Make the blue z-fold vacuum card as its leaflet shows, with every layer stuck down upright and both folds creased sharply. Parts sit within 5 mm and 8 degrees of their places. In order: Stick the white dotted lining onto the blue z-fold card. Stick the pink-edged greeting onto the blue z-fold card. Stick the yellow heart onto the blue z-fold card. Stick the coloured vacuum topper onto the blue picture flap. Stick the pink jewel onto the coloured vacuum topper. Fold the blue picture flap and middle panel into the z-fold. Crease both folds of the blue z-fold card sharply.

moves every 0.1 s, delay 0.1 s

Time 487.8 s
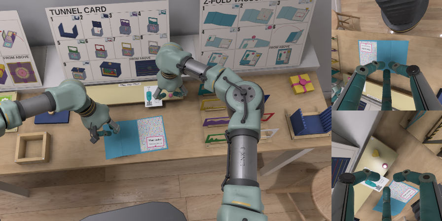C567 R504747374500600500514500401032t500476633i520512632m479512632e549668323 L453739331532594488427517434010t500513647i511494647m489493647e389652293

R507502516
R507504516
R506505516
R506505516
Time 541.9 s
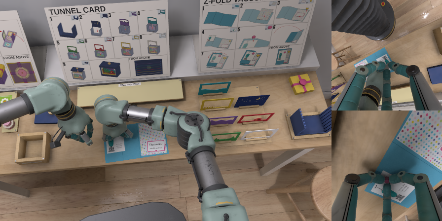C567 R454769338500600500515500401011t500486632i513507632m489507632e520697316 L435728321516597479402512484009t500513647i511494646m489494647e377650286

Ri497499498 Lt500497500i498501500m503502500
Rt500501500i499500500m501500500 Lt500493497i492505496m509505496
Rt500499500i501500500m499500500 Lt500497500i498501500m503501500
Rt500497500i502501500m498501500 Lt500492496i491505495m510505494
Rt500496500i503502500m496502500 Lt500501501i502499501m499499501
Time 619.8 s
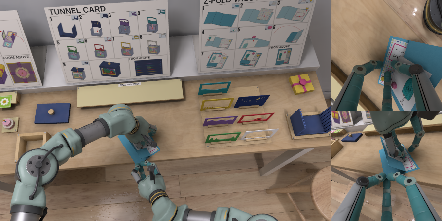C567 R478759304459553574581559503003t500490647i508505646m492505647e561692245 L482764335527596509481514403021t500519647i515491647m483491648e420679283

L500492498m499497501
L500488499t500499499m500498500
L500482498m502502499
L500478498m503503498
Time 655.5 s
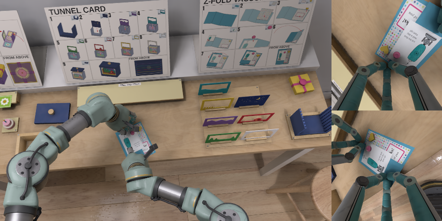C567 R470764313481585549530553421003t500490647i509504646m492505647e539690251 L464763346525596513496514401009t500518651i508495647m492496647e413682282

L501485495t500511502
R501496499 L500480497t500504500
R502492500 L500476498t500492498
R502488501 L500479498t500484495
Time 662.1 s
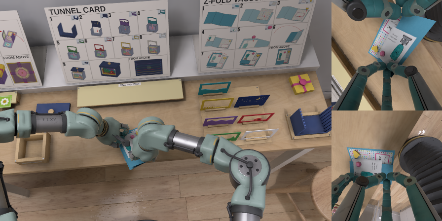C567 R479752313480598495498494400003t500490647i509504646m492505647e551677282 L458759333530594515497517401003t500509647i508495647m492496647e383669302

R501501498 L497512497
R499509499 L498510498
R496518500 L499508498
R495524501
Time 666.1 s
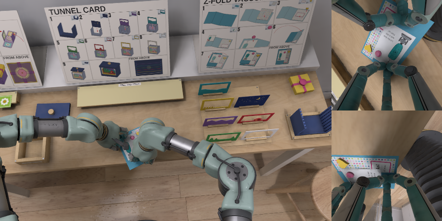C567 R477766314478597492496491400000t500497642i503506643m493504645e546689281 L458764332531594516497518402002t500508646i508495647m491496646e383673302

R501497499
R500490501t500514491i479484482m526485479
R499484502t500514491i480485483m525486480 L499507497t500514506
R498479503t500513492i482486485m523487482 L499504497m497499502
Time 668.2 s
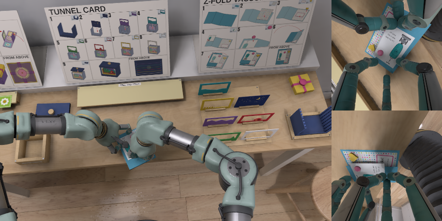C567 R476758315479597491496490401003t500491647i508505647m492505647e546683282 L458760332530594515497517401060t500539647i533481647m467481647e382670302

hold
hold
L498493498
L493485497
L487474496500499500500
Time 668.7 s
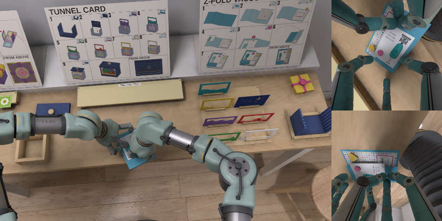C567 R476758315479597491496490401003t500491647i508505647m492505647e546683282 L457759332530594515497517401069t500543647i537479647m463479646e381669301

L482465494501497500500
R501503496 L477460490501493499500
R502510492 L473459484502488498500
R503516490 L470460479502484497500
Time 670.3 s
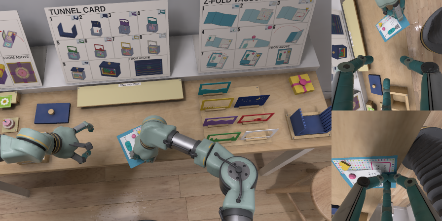C567 R479765317477597494486490402001t500495645i505508645m491506647e547688281 L433726318526591533540521411069t500543647i537479647m463479646e353659275

R512506512501509499500t500491504i506496502
R510505509501507499500i507495502
Rt500490505i508495503
Ri508495503
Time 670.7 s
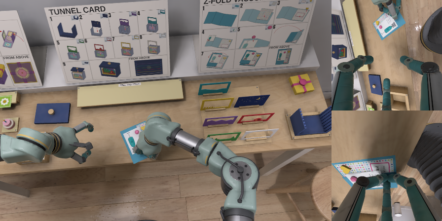C567 R481765320477597496477490403001t500494644i505507645m491505647e548688281 L433726318526591533540521411069t500543647i537479647m463479646e353659275

Rt500489505i509494503
R504506501t500489505i510494503
Rt500488505i510494503
Rt500488506i511494503
hold
Rt500487506i512495503 L501500500
L501500501
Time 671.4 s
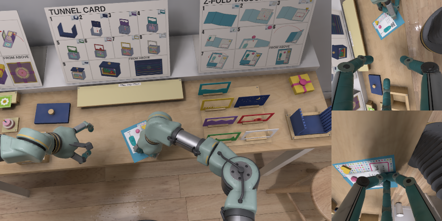C567 R482764321477597496475491404001t500493646i506504646m491505647e548688281 L433726318526591533540521411069t500543647i537479647m463479646e353659275

Rt500486506
Ri512496504
hold
Rt500485506
Ri512497504
R505507501t500485506i513497504
R508507505t500485506
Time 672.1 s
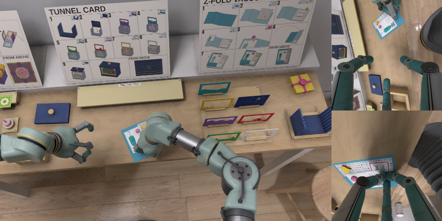C567 R482764321477597496475491404001t500492646i507503646m492505647e548688281 L433726318526591533540521411069t500543647i537479647m463479646e353659275

R512507508i513498504
R515508510t500485505
R515506509t500485505i513500503
R512501507
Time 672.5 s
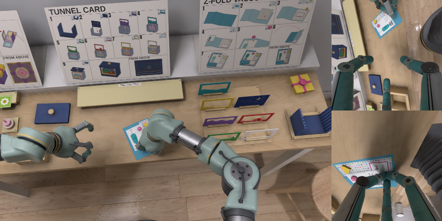C567 R484764324477597497475491404003t500490647i508502646m492505647e549688281 L433726319526591533540521411069t500543647i537479647m463479646e353659275

R509493503t500487505i512502504
R505481501i511502504
R505469497500500500500t500492503i507501503e507477503 L501498499
R509457491503500502500t500501500i496503499
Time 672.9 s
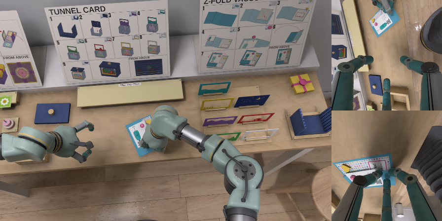C567 R487760325478597496475491404019t500478651i520502650m492505647e550685281 L433727319526591533540521411069t500543647i537479647m463479646e353659275

R517451482506500503500t500510496i490502497
R527450474509500504500t500512496i489502497
R534450468510500505500
R537452466511500506500t500504498i496500499
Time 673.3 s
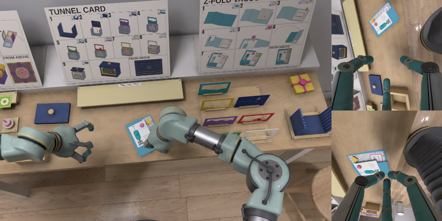C567 R494743318474596505475499403005t500489648i510505647m492505647e567673277 L433726319526591533540521411069t500543647i537479647m463479646e353659275

R536456467511500506500t500502499
R529464472509499505500
R521473479506499503500
R512484487
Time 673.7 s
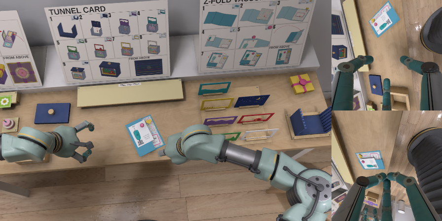C567 R503731310469594516475508403003t500491647i508505647m492505647e582667269 L433726319526591533540521411069t500543647i537479647m463479646e353659275

R506493494501500501500
hold
hold
hold
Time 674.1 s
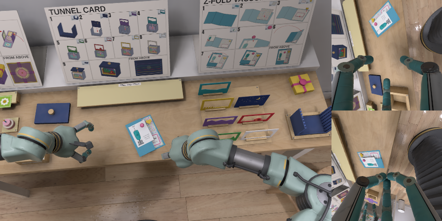C567 R505729308467593517475509404003t500491647i508505647m492505647e587665265 L433726319526591533540521411069t500543647i537479647m463479646e353659275

R501498498t500499500
R503495496t500491500i507504500m492504500
R506492494t500483500i515509500m485508500
R508490493t500478500i520511500m480511500
R509489492
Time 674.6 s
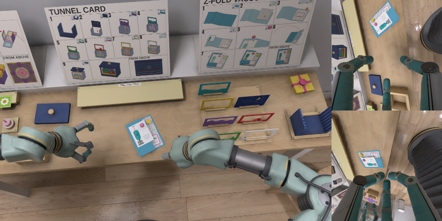C567 R506728307467593517475509404016t500483647i513507647m487508647e587665265 L433726319526591533540521411069t500543647i537479647m463479646e353659275

R509489492
R508490492
Ri501501500
R503496497
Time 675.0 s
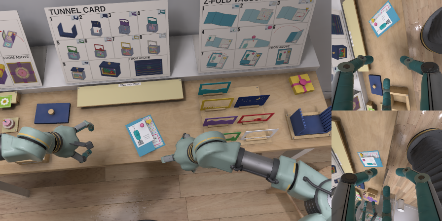C567 R509724305467593517475509404050t500467647i529516647m471516647e591662262 L433726319526591533540521411069t500543647i537479647m463479646e353659275

hold
hold
hold
hold
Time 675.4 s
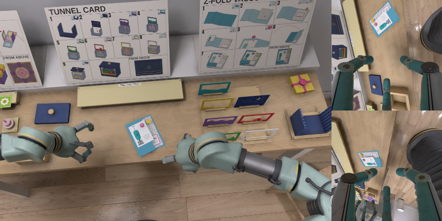C567 R509724305467593517475509404050t500467647i529516647m471517647e591662262 L433726319526591533540521411069t500543647i537479647m463479646e353659275

hold
hold
hold
hold
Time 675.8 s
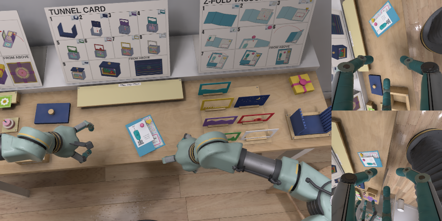C567 R510724305467593517475509404050t500467647i529516647m471517647e591662262 L433726319526591533540521411069t500543647i537479647m463479646e353659275

done
